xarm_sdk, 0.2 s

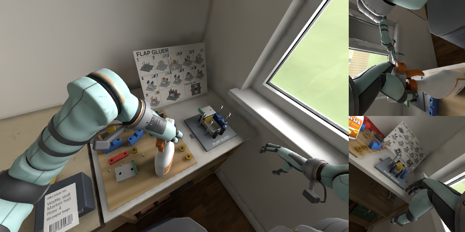R 236 -466 819, 17 -1 -98, 98 -8 17, 64, tips 13 1 105, 18 78 105, 4 77 105. L 384 -112 941, 34 -25 -91, 60 80 0, 25, tips 13 -19 104, 18 -57 105, 4 -57 105. Base. Head -22 36. Camera 202 -35 1259, 58 -30 -76, -36 -93 9
right.set_servo_cartesian([235.7, -466.0, 818.5, 169.9, 0.0, 85.2])
right.set_gripper_position(677)
right.move_thumb(12.8, 0.8, 104.5)
right.move_index(17.7, 77.7, 105.2)
right.move_middle(3.6, 77.5, 105.3)
left.set_servo_cartesian([383.6, -112.2, 941.4, -180.0, 25.0, 143.1])
left.set_gripper_position(267)
left.move_thumb(13.5, -19.3, 104.3)
left.move_index(17.7, -57.4, 105.0)
left.move_middle(3.8, -57.0, 105.2)
base.move(0.0, 0.0, 0.0)
head.move(-22.0, 35.9)

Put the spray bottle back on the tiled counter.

right.set_servo_cartesian([235.0, -466.2, 818.7, 169.9, 0.0, 85.2])
right.set_gripper_position(675)
right.move_thumb(12.7, 0.5, 104.9)
right.move_index(18.2, 77.8, 105.2)
right.move_middle(3.3, 76.9, 105.8)
left.set_servo_cartesian([382.9, -112.0, 952.5, -180.0, 25.0, 143.1])
left.set_gripper_position(115)
left.move_thumb(16.2, -51.1, 92.0)
left.move_index(16.8, -36.1, 97.1)
left.move_middle(4.2, -44.6, 100.2)
base.move(0.1, -0.2, 0.0)
head.move(-21.8, 36.0)
